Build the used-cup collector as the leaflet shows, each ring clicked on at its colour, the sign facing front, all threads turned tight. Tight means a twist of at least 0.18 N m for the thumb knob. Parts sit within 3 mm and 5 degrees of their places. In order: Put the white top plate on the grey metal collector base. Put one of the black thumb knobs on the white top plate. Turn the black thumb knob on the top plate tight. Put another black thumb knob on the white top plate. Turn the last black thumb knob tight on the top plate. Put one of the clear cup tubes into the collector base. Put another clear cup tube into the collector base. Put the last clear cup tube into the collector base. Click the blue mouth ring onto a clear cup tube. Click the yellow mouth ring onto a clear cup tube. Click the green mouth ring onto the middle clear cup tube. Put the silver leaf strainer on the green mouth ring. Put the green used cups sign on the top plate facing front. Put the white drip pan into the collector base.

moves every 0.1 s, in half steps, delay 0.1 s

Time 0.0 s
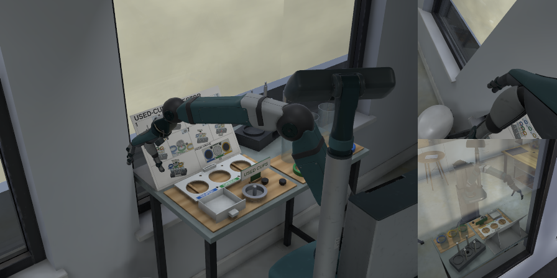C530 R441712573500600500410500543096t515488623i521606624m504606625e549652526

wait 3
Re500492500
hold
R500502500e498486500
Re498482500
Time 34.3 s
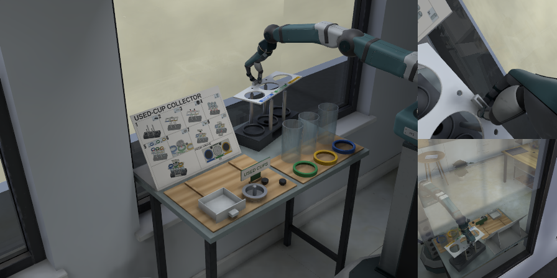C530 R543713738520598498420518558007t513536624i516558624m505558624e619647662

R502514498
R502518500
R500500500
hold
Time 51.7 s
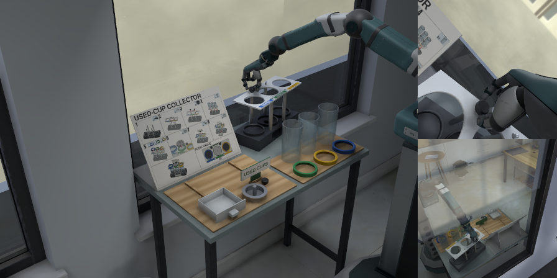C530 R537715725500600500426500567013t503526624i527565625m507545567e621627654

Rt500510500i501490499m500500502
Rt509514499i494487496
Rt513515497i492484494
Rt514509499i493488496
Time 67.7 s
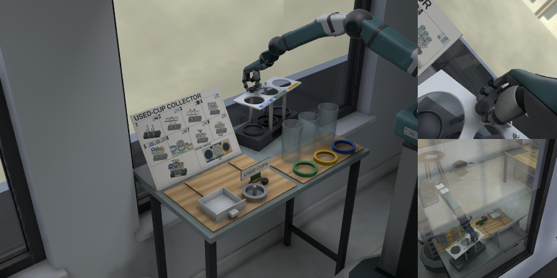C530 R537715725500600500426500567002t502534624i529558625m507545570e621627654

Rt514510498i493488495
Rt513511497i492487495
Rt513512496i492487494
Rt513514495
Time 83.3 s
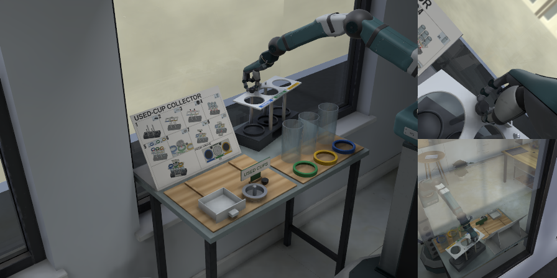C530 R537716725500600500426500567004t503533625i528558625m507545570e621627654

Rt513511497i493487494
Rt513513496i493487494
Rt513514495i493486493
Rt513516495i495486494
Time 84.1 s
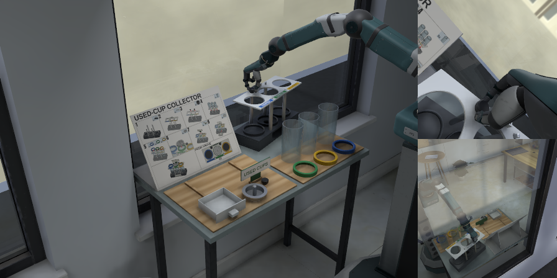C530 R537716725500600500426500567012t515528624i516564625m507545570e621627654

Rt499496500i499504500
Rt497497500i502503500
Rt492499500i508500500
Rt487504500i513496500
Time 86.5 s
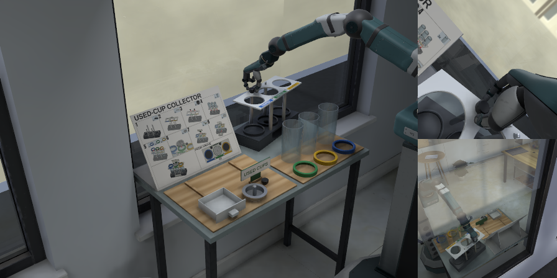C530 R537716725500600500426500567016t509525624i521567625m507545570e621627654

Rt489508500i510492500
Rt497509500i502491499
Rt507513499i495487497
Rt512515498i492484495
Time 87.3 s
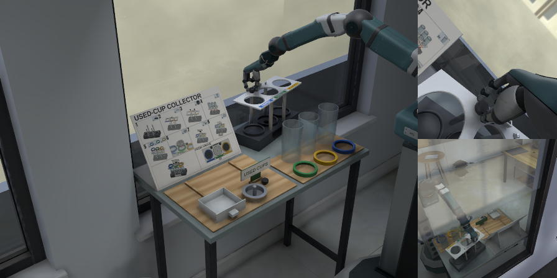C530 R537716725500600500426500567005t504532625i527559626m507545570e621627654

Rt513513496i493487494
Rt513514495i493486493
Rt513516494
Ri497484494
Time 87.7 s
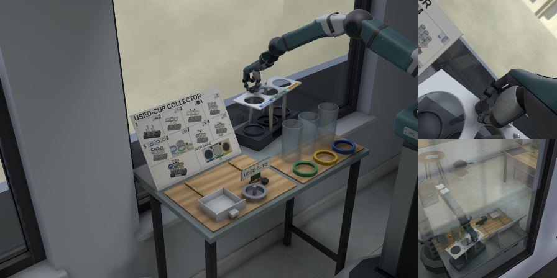C530 R537716725500600500426500567010t509529625i521562625m507545570e621627654

Rt511517494i498484494
Rt504499500i496501500
Rt504496500i498504500
Rt503496500i500504500
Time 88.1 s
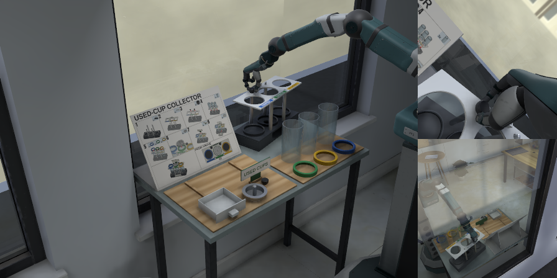C530 R537716725500600500426500567014t513526624i515565625m507545570e621627654

Rt498497500i503503500
Rt491501500i509499500
Rt486505500i513495500
Rt487508500i513493500
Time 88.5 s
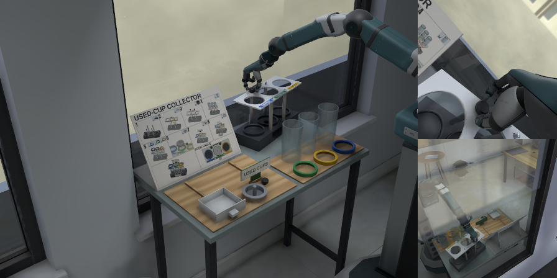C530 R537716725500600500426500567015t506525624i524566625m507545570e621627654

Rt494509500i506492499
Rt504512499i498489497
Rt511515498i492485495
Rt512514497i491485495
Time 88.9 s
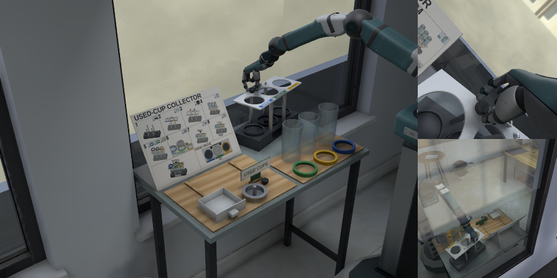C530 R537716725500600500426500567002t501535624i529558624m507545570e621627654

Rt514509499i493488496
R500500500t514509498
Rt514510498i494488495
Rt515511497i494488494
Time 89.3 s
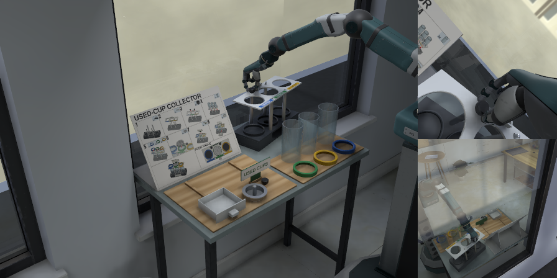C530 R537716725500600500426500567004t502533624i526559625m507545570e621627654

Rt515512496i493487494
Rt516513496i494487494
Rt517514495
Ri497486494
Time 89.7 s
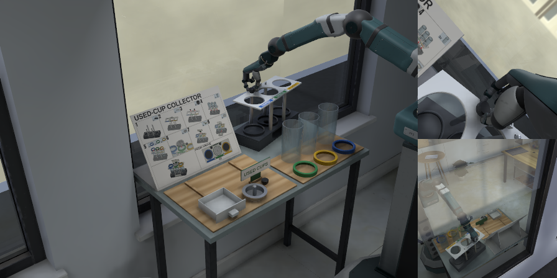C530 R537716725500600500426500567008t503530623i520561625m507545570e621627654

Rt516516496i498486495
Rt511496501i497504500
Rt510494501i498507500
Rt507495501i500506500
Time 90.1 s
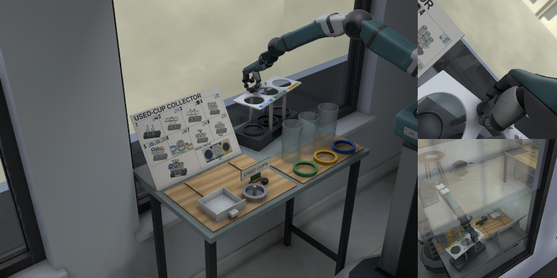C530 R537716725500600500426500567013t508526624i516564625m507545570e620627654

Rt496499500i506502500
Rt489503500i512497500
Rt486507500i514493500
Rt490508500i509492500
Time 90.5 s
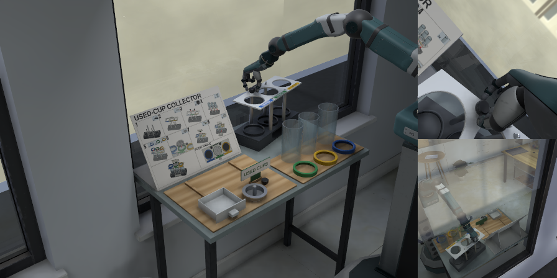C530 R537716725500600500426500567013t503526624i527565625m507545570e621627654

Rt500510500i501490499
Rt509514499i494486497
Rt513516497i492484494
Rt514510499i493488495
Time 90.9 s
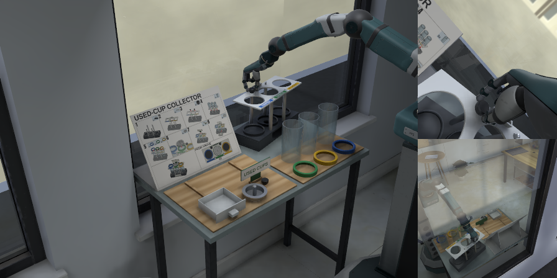C530 R537716725500600500426500567001t501535624i529557625m507545570e621627654

Ri493488495
Rt514510498
Rt515511497i493488494
Rt516511496i493488494
Rt517512496i493487494
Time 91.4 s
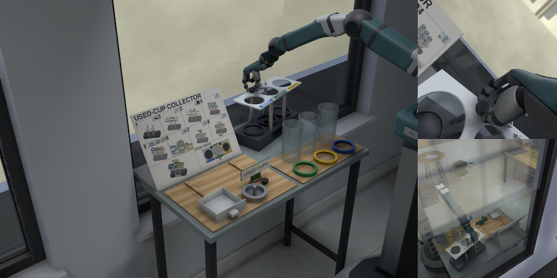C530 R537716725500600500426500567005t502533623i525560625m507545570e621627654

Rt517513496i494486494
Rt517514496i495486494
hold
Rt513512497i498487495
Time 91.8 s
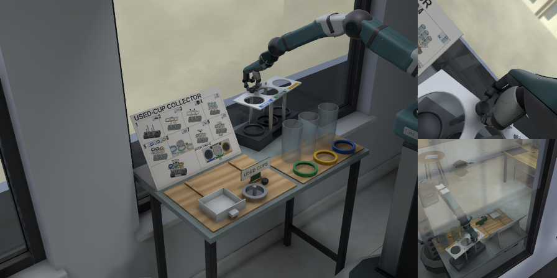C530 R537716725500600500426500567008t503531623i519562625m507545570e621627654

Rt511504499i498496498
Rt511495501i498505500
Rt510493501i499506500
Rt507495501
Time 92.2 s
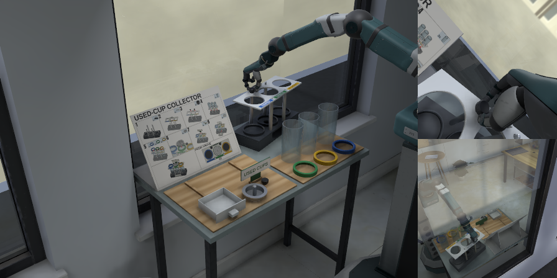C530 R537716725500600500426500567015t512525624i515566625m507545570e621627654

hold
hold
hold
Rt500501500m500500501
Ri500501500m500499504
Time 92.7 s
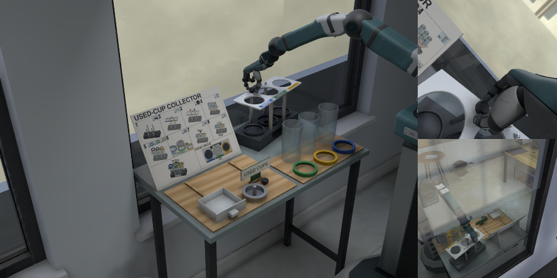C530 R537716725500600500426500567019t515523624i515568625m507545570e621627654

hold
Rt500499500i500503500
hold
R500502500
hold
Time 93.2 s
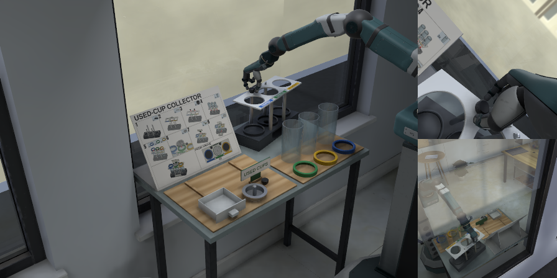C530 R537716725500600500426500567020t515523624i515571625m507544574e621627654

hold
R500500500
hold
R500502500
hold
R502502500
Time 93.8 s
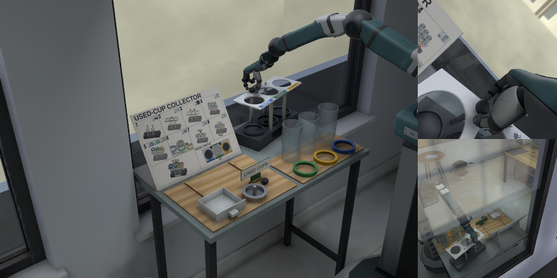C530 R537716725500600500426500567020t515523624i515572625m507544574e621627654

hold
R500500500
hold
R500502498
hold
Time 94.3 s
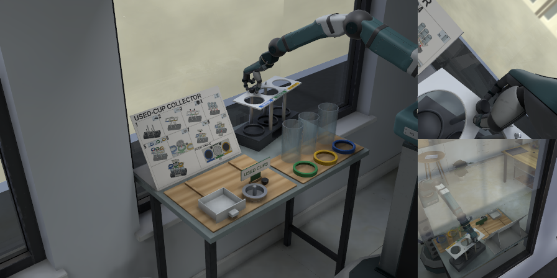C530 R537717725500600500426500567020t515523624i515572625m507544574e621627654

R500502500
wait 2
R500500500
R500498500
R500496500
R500494500
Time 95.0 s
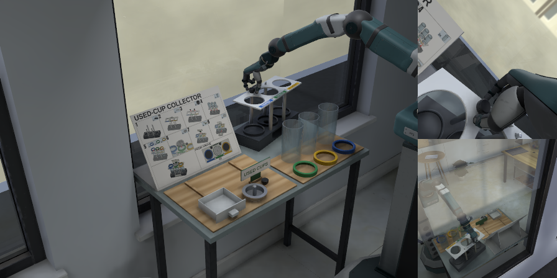C530 R537717725500600500426500567020t515522624i515572625m507544574e621627654

hold
R500496500
hold
hold
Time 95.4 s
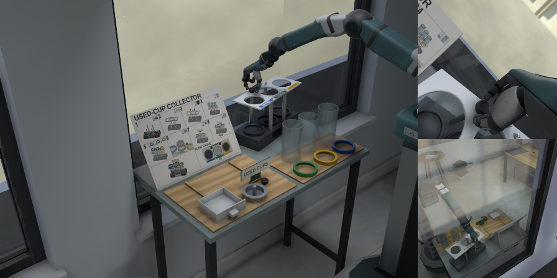C530 R537716725500600500426500567020t515522624i515572625m507544574e621627654

hold
Rt500505500i500497500
hold
Rt500505500i500497500
Rt500504500i500497500
Rt500499500i500497500
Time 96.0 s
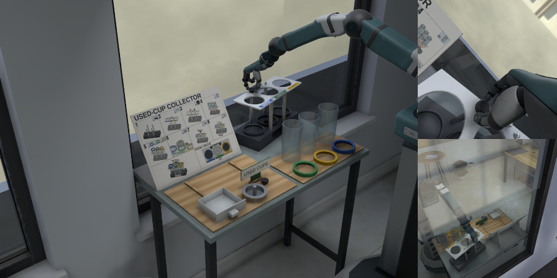C530 R537716725500600500426500567015t515526624i515569625m507544574e621627654

Ri500497500
Ri500497501
Ri500497500
Ri500495500
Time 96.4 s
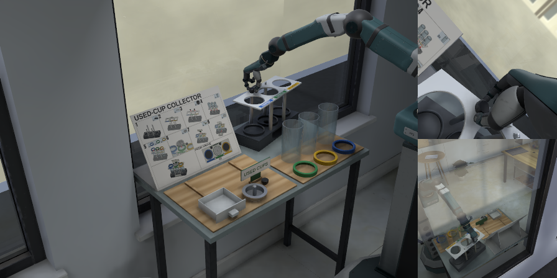C530 R537716725500600500426500567014t515525624i515566626m507544574e621627654

Rt500503499i500497499
Rt501509498i501491497m500500499
Rt501514497i502486496m500500497
Rt501516496i502484495
Rm500500497
Rm500500497
Rm500500497
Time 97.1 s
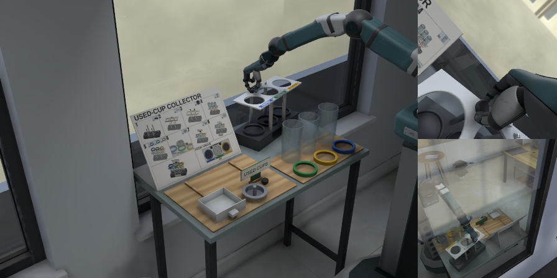C530 R537716725500600500426500567011t515528624i515563625m507544570e621627654

Rm500500497
hold
Rm500500497
hold
Rm500500497
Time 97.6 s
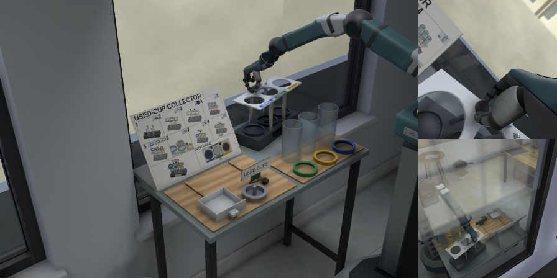C530 R537716725500600500426500567011t515528624i515563625m507544566e621627654

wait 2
Rt500507498i501492498
Rt500501500i500499500m500500501
Rt500498500i500502500
Rt500496500i500504500
Rt500494500i500507500m500500502
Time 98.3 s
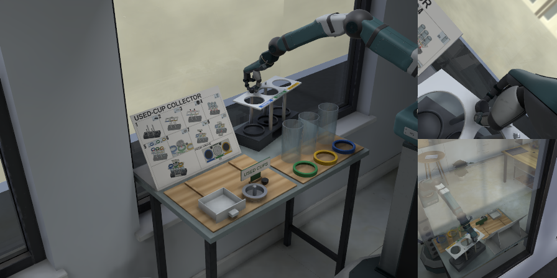C530 R537716725500600500426500567015t515525624i515566625m507544565e621627654

Ri500507500m500500504
Rt500498500i500504500m499500506
Rm499500506
Rm500500505
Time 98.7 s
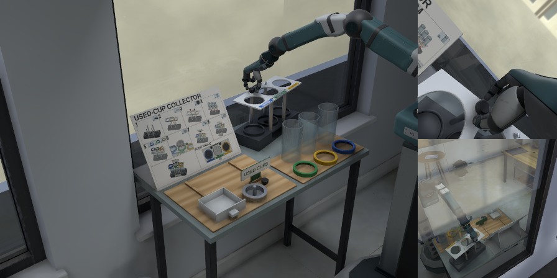C530 R537716725500600500426500567022t515521624i515572625m506544570e621627654

Rm500500502
Rm500500502
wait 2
R500484500t500502500i500497500
R500470498t501507499i501492499m500500499
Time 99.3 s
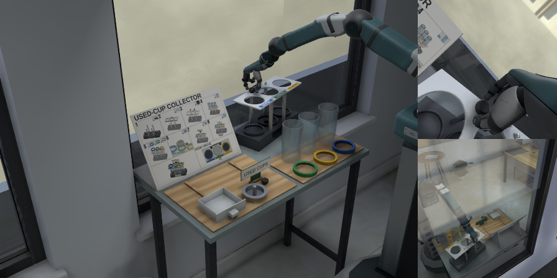C530 R537716725500600500426500567022t515521624i515572626m506543574e621627654

R498470490t500502500i500497500m500500501
R497478478500498500500t500499500i500501500m500500501
R493482455500494498500
R493486428500490498500
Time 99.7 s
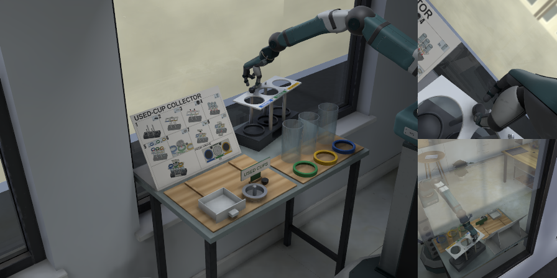C530 R537710722500600500425500566018t515524624i515569625m506543574e622621651

R498492407504484499500
R502498396506478499500
R506504392508476497500
R510510393508474497500
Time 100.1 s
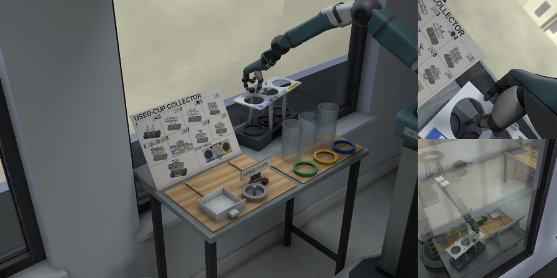C530 R537708702500600504417498556019t515523624i515570625m506543575e624609641

R512514393510472497500
R514518393512470496500
R514520393512470496500
R516522392512470498500
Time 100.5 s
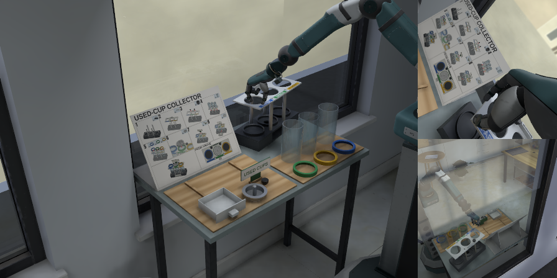C530 R540712679501599513407496536019t515523624i515570625m506543575e626602631

R516522394512468498500
R516522394512468498500
R515522397512468498500
R513526397512468500500
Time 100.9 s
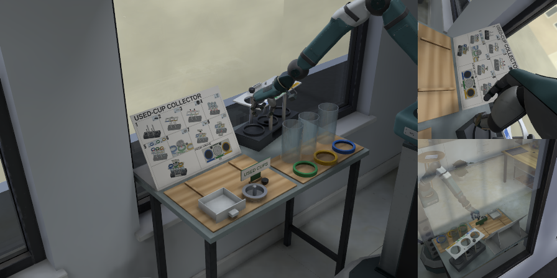C530 R543716657498597523401495512019t515523624i515570625m506543575e626598623

R509530398512468500500
R505536400512468500500
R500552409512468500500
R496570420510472500500
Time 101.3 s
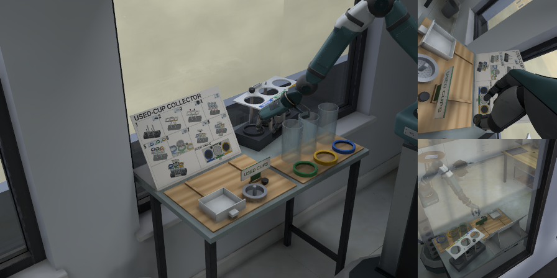C530 R545724637491595531401495487019t515523624i515570625m506543575e622600615

R493586442508478501500
R492596463506484501500
R495596479504492501500
R498588488
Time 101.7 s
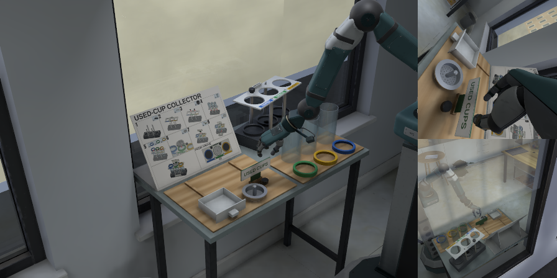C530 R543743626486592536404496472019t515523624i515570625m506543575e609614614

R499568494
R499544496
R500522498500500500500
hold
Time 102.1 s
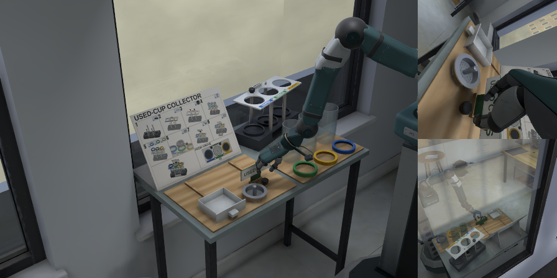C530 R543755625485592535404496472019t515523624i515570625m506543575e604622614

hold
hold
hold
R500512500
R500524498
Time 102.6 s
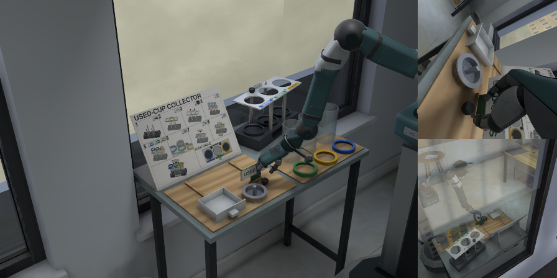C530 R543756625485592535404496472019t515523624i515570625m506543575e603624614

R500528498
R500526500
R500526500
R500522500
